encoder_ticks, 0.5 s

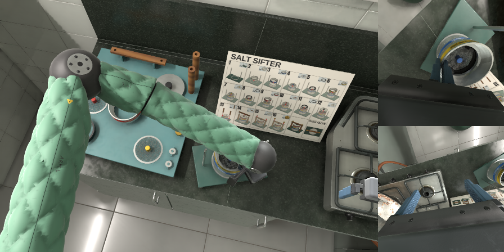R joints 102 82 -102 131 -89 89 -131, 548 -424 304, 0 0 -100, 0 100 0, 110. L joints 93 13 -114 110 80 -71 51, 607 -118 115, 8 7 -99, 74 67 10, 5. Torso joints 800. Camera 333 3 1088, 37 9 -93, 24 -97 0
3211,2977,888,3540,1036,3060,561,110,3110,2197,750,3302,2961,1238,2629,5,800

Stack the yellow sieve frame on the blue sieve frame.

3211,2977,888,3540,1036,3060,561,110,3110,2197,750,3301,2962,1237,2629,20,800
